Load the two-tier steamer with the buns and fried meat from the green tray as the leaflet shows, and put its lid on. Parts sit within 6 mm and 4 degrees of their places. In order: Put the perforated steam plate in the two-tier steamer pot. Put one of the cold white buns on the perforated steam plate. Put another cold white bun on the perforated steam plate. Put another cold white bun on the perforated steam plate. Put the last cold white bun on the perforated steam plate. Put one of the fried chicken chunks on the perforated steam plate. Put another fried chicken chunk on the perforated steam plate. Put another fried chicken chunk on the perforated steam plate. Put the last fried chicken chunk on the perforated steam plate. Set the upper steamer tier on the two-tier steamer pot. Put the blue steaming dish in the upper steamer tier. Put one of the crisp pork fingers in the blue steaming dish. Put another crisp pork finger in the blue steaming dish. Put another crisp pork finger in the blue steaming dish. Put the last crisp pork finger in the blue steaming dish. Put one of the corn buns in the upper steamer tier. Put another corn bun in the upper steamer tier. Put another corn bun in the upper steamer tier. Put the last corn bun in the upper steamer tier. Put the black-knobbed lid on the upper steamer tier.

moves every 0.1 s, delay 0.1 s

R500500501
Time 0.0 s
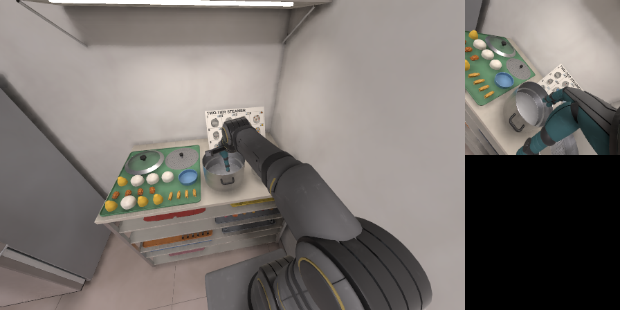C539 R491598362500600500473500596081t513490603i518589604m503590605e529548264

B503502499
B510508497
B521517495
B531525492
B540531490
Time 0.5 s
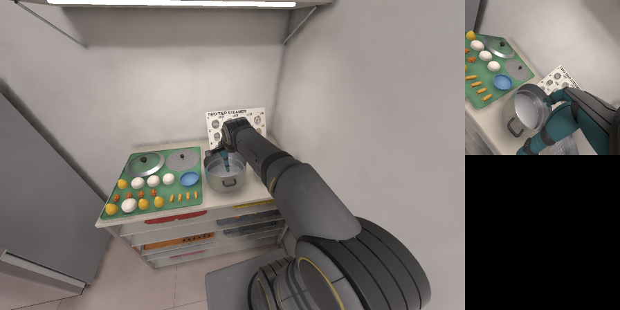C541 R491598360500600500473500596081t513490603i518589604m503590605e530549261

B546536488
B551540487
B553542486
B553542486
B550539487
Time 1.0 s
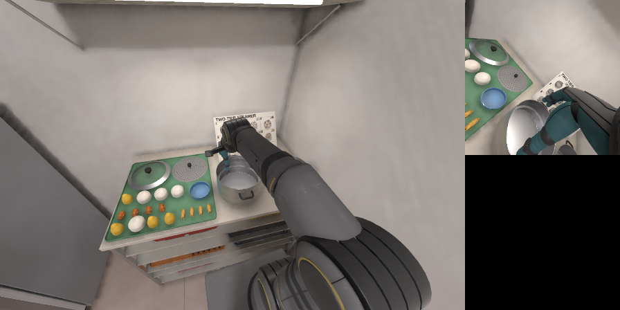C540 R490599361500600500474500596081t513490603i518589604m503590605e531549262

B545535488
B537529490
B528523492
R503499499 B518515495
hold
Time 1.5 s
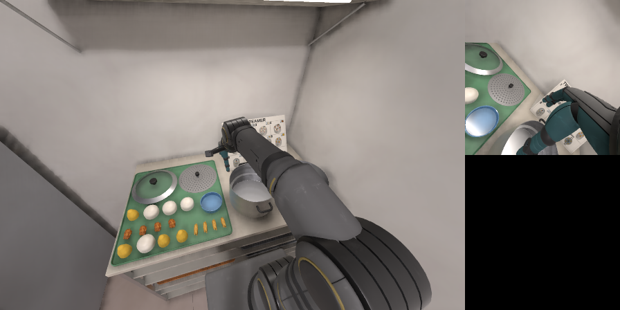C540 R492600361500600500474500597081t513490603i518589604m503590605e530551263

hold
hold
hold
hold
hold
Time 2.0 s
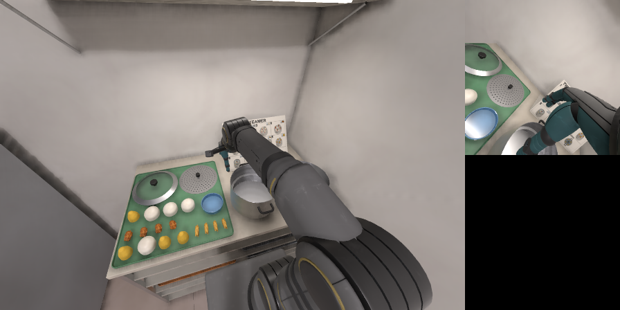C540 R490598360500600500472500596081t513490603i518589604m503590605e529549262

hold
R501502501
R500508501e500508500
R500517501e500517500
R500525501e500525500
R501530501e500526500
R501531501e500525500
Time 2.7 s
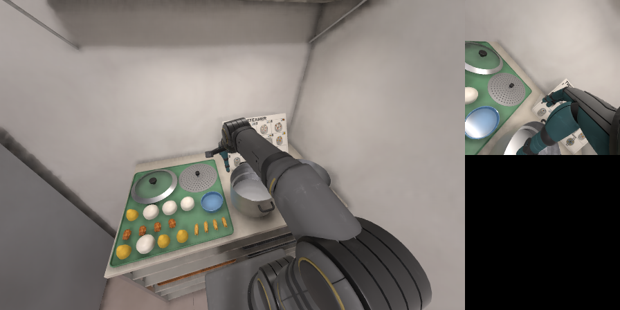C540 R491599356500600500473500596081t513490603i518589604m503590605e530549259

R501527501e500524500
R500523501e500524500
R500523500e500524500
R500523500e500524500
R500524500e500524500
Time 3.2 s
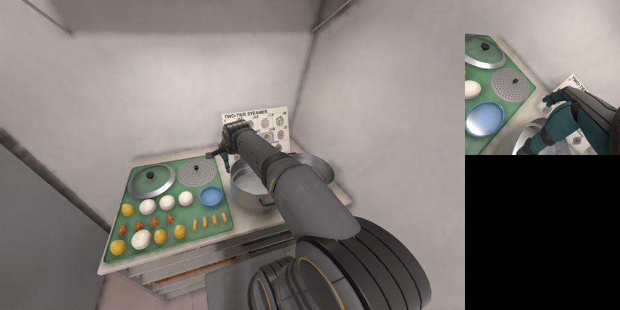C540 R496604361500600500473500596081t513490603i518589604m503590605e534554264

R500521501e500524500
R501515501e500523500
R501507501
hold
hold
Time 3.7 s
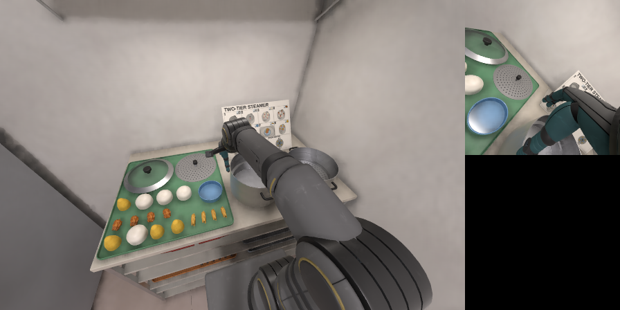C540 R492598359500600500473500596081t513490603i518589604m503590605e531549261

hold
hold
R509501500500502500500
R519501499500505500500
R534501498500508500500
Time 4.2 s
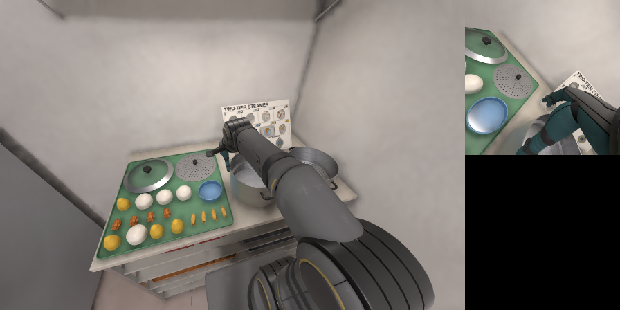C540 R494598358500600500475500597081t513490603i518589604m503590605e531548260

R544501498500511500500
R554501497500513500500
R559501496500515500500
R562501496499516500500
R562502496499516500500
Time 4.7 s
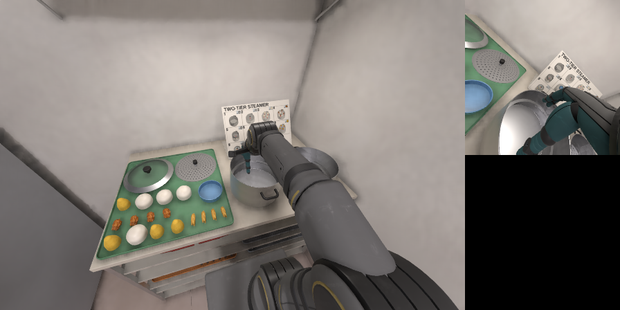C540 R515598357500600501492499600081t513490603i518589604m503590605e532549254

R560502497499515499500
R557502497500514499500
R549501497500513499500
R541501498500511500500
R530501498500508500500
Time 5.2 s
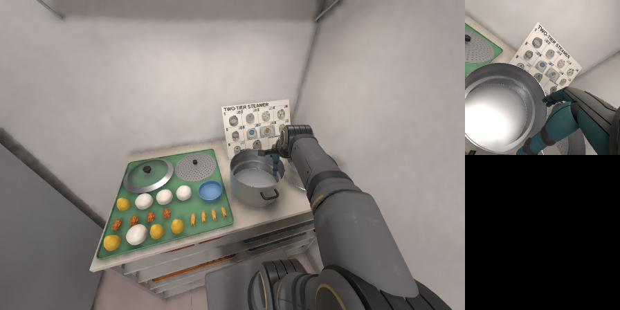C540 R540599355500600500514500599081t513490603i518589604m503590605e532550251

R520501499500505500500
R511501500
R504500501
hold
hold
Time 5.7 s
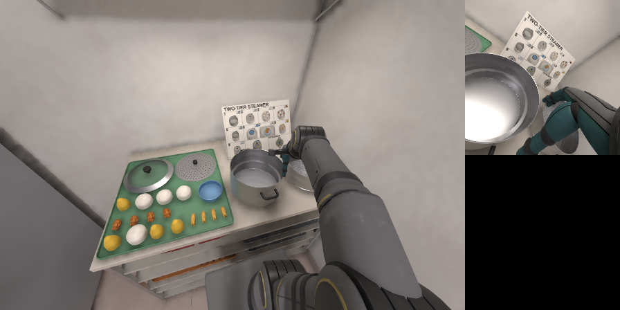C540 R547599355499600500520500598081t513490603i518589604m503590605e532550251

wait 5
R500500502
hold
hold
hold
R492502505500499500500t500502501i500498501m500497500
R483504510500497500500t500508501i500492501m500492500
